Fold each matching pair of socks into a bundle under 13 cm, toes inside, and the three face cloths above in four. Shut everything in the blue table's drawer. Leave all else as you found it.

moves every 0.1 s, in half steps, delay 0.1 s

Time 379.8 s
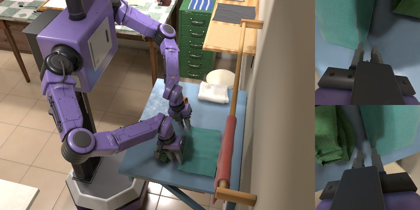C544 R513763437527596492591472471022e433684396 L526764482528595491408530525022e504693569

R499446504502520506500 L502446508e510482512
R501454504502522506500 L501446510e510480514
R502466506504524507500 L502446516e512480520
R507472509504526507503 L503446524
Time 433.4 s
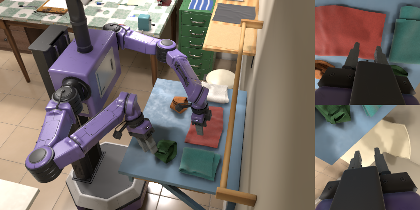C544 R487733427535589472570455444034e406695387 L542756469514599502464507407040e505702547

L500530477499486498500
L498532484
L497534490
L498534494
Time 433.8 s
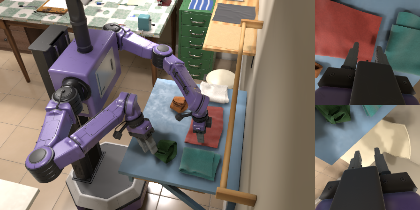C544 R487733427535589472570455444034e406695387 L542761465514599504473507404043e500703539

L501532498
L499528498
L500522500
L500516500
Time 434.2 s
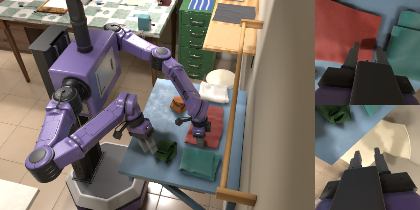C544 R487733427535589472570455444034e406695387 L542767464514599504473507404043e499705538

L500512500
hold
L500504500
hold
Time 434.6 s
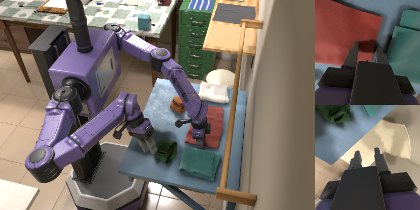C544 R487733427535589472570455444034e406695387 L542769464514599504473507404043e499706537

hold
L501502502498498501493
L501502504498498501487
L502502506
L502502506498500501493
